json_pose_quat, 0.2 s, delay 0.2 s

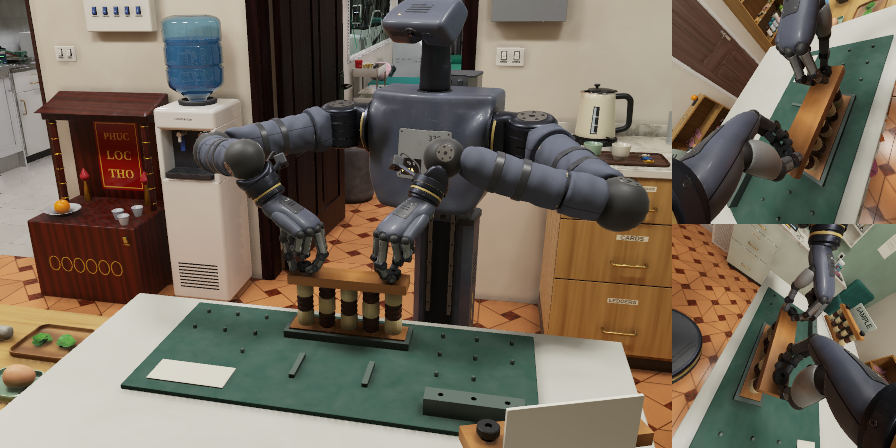R 532 -93 149, 0 0 -100, -2 100 0, 17, tips 5 31 123, 25 62 124, 6 62 124, -10 43 56, -22 42 51. L 500 70 150, 0 -1 -100, -90 44 -1, 14, tips 28 -33 123, 23 -63 126, 4 -60 125, -10 -41 57, -22 -41 51. Base. Camera 1492 432 630, -85 -40 -35, -43 90 -2
{"right": {"position": [0.532, -0.093, 0.149], "rotation": [0.000, 0.012, -1.000, 0.001], "gripper": 0.017, "thumb": [0.005, 0.031, 0.123], "index": [0.025, 0.062, 0.124], "middle": [0.006, 0.062, 0.124], "ring": [-0.010, 0.043, 0.056], "little": [-0.022, 0.042, 0.051]}, "left": {"position": [0.500, 0.070, 0.150], "rotation": [0.000, 0.531, -0.848, 0.003], "gripper": 0.014, "thumb": [0.028, -0.033, 0.123], "index": [0.023, -0.063, 0.126], "middle": [0.004, -0.060, 0.125], "ring": [-0.010, -0.041, 0.057], "little": [-0.022, -0.041, 0.051]}, "base": [0.000, 0.000, 0.000]}

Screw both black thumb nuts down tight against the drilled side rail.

{"right": {"position": [0.532, -0.094, 0.147], "rotation": [0.000, 0.234, -0.972, 0.000], "gripper": 0.031, "thumb": [0.010, 0.024, 0.124], "index": [0.025, 0.071, 0.125], "middle": [0.006, 0.069, 0.125], "ring": [-0.010, 0.040, 0.059], "little": [-0.022, 0.042, 0.054]}, "left": {"position": [0.500, 0.071, 0.147], "rotation": [-0.001, 0.704, -0.710, 0.001], "gripper": 0.031, "thumb": [0.021, -0.024, 0.124], "index": [0.023, -0.073, 0.125], "middle": [0.005, -0.070, 0.124], "ring": [-0.010, -0.040, 0.060], "little": [-0.021, -0.040, 0.054]}}
